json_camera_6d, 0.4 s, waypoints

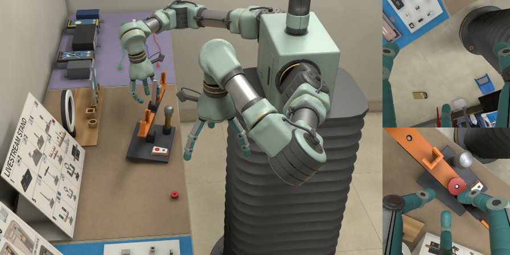R -155 -112 1823, 17 79 58, 13 57 -81, 37, tips 0 -27 146, 20 16 144, -24 13 147. L 59 38 1263, 1 81 59, -8 -58 81, 142, tips 0 82 147, 71 -41 147, -71 -41 147. Base. Camera 1959, -1 -81 -59
{"right": {"position": [-0.155, -0.112, 1.823], "rotation": [0.977, -0.211, 0.009, 0.130, 0.570, -0.811], "gripper": 0.037, "thumb": [0.000, -0.027, 0.146], "index": [0.020, 0.016, 0.144], "middle": [-0.024, 0.013, 0.147]}, "left": {"position": [0.059, 0.038, 1.263], "rotation": [-0.997, 0.058, -0.058, -0.081, -0.584, 0.808], "gripper": 0.142, "thumb": [0.000, 0.082, 0.147], "index": [0.071, -0.041, 0.147], "middle": [-0.071, -0.041, 0.147]}, "base": [0.000, 0.000, 0.000]}

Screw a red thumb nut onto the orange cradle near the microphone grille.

{"right": {"position": [-0.148, -0.111, 1.827], "rotation": [0.888, -0.336, 0.315, 0.445, 0.449, -0.775], "gripper": 0.043, "thumb": [0.000, -0.027, 0.146], "index": [0.027, 0.015, 0.147], "middle": [-0.024, 0.014, 0.147]}, "left": {"position": [0.059, 0.038, 1.263], "rotation": [-0.997, 0.058, -0.058, -0.081, -0.583, 0.808], "gripper": 0.142, "thumb": [0.000, 0.082, 0.147], "index": [0.071, -0.041, 0.147], "middle": [-0.071, -0.041, 0.147]}, "base": [0.000, 0.000, 0.000]}
